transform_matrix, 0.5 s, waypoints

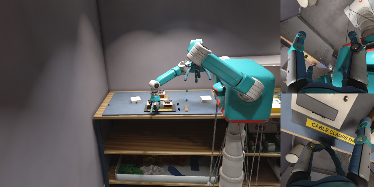R 559 -297 53, -1 1 -100, -92 38 1, 11, tips 0 -11 122, 92 0 112, 0 13 122, -92 0 113. L 272 60 425, 1 50 -87, -1 -87 -50, 126, tips 0 73 123, 73 0 123, 0 -73 123, -73 0 123. Base. Camera 445 1368 864, 13 -92 -37, -99 -11 -7
right matrix: -0.381 -0.924 -0.007 0.559 -0.924 0.381 0.005 -0.297 -0.002 0.009 -1.000 0.053; gripper: 0.011; thumb: 0.000 -0.011 0.122; index: 0.092 0.000 0.112; middle: 0.000 0.013 0.122; ring: -0.092 0.000 0.113
left matrix: 1.000 -0.008 0.007 0.272 -0.010 -0.868 0.496 0.060 0.003 -0.496 -0.868 0.425; gripper: 0.126; thumb: 0.000 0.073 0.123; index: 0.073 0.000 0.123; middle: 0.000 -0.073 0.123; ring: -0.073 0.000 0.123
base: 0.000 0.000 0.000

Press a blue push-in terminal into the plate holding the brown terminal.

right matrix: -0.883 -0.469 -0.001 0.566 -0.469 0.883 0.008 -0.356 -0.003 0.008 -1.000 0.123; gripper: 0.001; thumb: 0.000 0.022 0.091; index: 0.085 0.000 0.117; middle: 0.000 -0.031 0.071; ring: -0.085 0.000 0.117
left matrix: 1.000 -0.009 0.004 0.272 -0.010 -0.869 0.495 0.060 -0.001 -0.495 -0.869 0.426
